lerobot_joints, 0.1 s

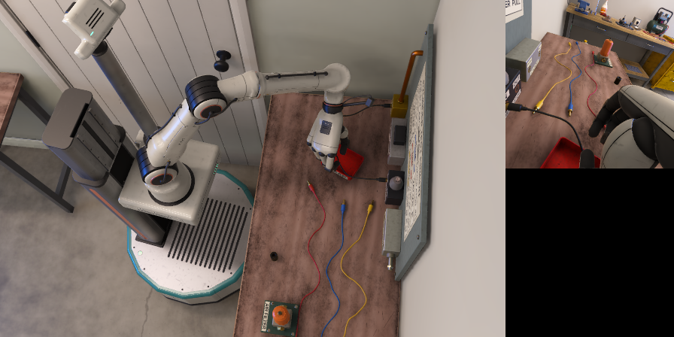R joints -35 33 83 -67 104 119, 617 203 84, 26 -6 -96, -22 -98 0, 11, tips 24 43 154, 25 90 157, 9 62 105, -14 57 94, -30 55 84. Torso joints 458. Base. Camera 727 -517 1739, -21 34 -92, 95 29 -11
{"j1.pos": -35.1, "j2.pos": 32.6, "j3.pos": 83.2, "j4.pos": -67.1, "j5.pos": 104.4, "j6.pos": 119.0, "grip.pos": 8, "thumb_x.pos": 24.1, "thumb_y.pos": 43.3, "thumb_z.pos": 154.4, "index_x.pos": 24.8, "index_y.pos": 90.0, "index_z.pos": 156.6, "middle_x.pos": 9.3, "middle_y.pos": 61.7, "middle_z.pos": 105.4, "ring_x.pos": -14.2, "ring_y.pos": 57.1, "ring_z.pos": 93.9, "little_x.pos": -30.3, "little_y.pos": 55.3, "little_z.pos": 84.3, "t1.pos": 458.3, "forward.pos": 0.0, "left.pos": 0.0, "turn_left.pos": 0.0}

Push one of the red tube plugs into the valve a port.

{"j1.pos": -35.9, "j2.pos": 27.9, "j3.pos": 90.9, "j4.pos": -66.4, "j5.pos": 95.9, "j6.pos": 118.9, "grip.pos": 8, "thumb_x.pos": 24.2, "thumb_y.pos": 43.4, "thumb_z.pos": 154.4, "index_x.pos": 24.7, "index_y.pos": 89.7, "index_z.pos": 156.6, "middle_x.pos": 9.2, "middle_y.pos": 61.9, "middle_z.pos": 105.6, "ring_x.pos": -14.3, "ring_y.pos": 57.2, "ring_z.pos": 94.0, "little_x.pos": -29.9, "little_y.pos": 55.3, "little_z.pos": 83.8, "t1.pos": 458.3, "forward.pos": -0.1, "left.pos": -0.1, "turn_left.pos": 0.0}
